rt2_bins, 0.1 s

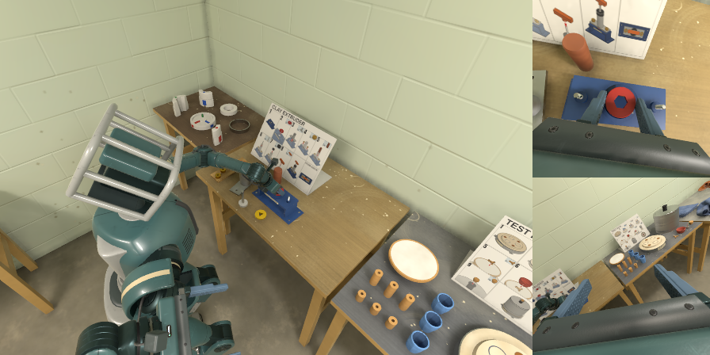R 177 -377 452, 96 -2 -29, -8 -98 -20, 110. L 540 215 96, 55 18 -82, 31 -95 0, 51. Base. Camera 165 -586 1022, 27 67 -70, 94 -35 2

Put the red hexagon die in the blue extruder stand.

0 128 128 128 128 128 128 0 128 128 127 128 128 128 151 128 128 128
